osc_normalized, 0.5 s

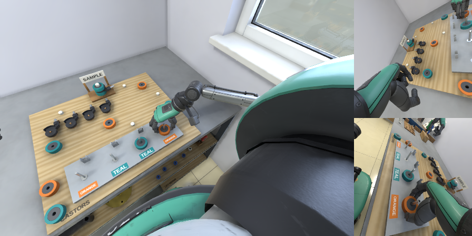R 364 -195 45, 0 1 -100, 45 89 1, 42, tips 15 17 125, 24 74 125, 7 74 125, -10 43 56, -22 42 51. L 518 287 155, -1 -1 -100, -64 77 0, 12, tips 17 -28 107, 17 -66 108, 7 -44 74, -10 -40 66, -22 -39 59. Base. Camera 95 -44 554, 45 -37 -81, -58 -82 5

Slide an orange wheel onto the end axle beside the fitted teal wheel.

[0.004, 0.006, 0.064, 0.000, 0.000, 0.000, 0.05, -0.006, -0.124, 0.019, 0.010, 0.074, 0.008, 0.007, 0.067, 0.014, 0.000, 0.000, 0.000, 0.000, 0.000, 0.000, 0.000, 0.000, 0.000, 0.000, 0.000, 0.000, 0.75, 0.000, 0.000, 0.000, 0.000, 0.000, 0.000, 0.000, 0.000, 0.000, 0.000, 0.000, 0.000, 0.000, 0.000, 0.000, 0.000, 0.000, 0.000]
